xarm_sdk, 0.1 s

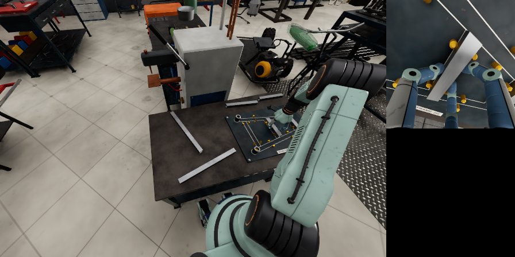R 370 -428 831, 0 -1 -100, 0 -100 1, 33, tips 0 -21 147, 21 15 147, -21 15 147. Base. Camera 42 192 1510, 54 -14 -83, -25 -97 0
arm.set_servo_cartesian([369.9, -428.5, 831.1, 179.5, 0.1, 0.1])
arm.set_gripper_position(196)
arm.move_thumb(0.0, -20.8, 147.5)
arm.move_index(21.2, 15.1, 147.1)
arm.move_middle(-21.3, 15.4, 147.4)
base.move(0.0, 0.0, 0.0)

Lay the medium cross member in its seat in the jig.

arm.set_servo_cartesian([369.9, -428.4, 832.3, 179.5, 0.1, 0.1])
arm.set_gripper_position(204)
arm.move_thumb(0.0, -22.9, 147.5)
arm.move_index(23.3, 15.5, 147.1)
arm.move_middle(-22.8, 15.3, 147.3)
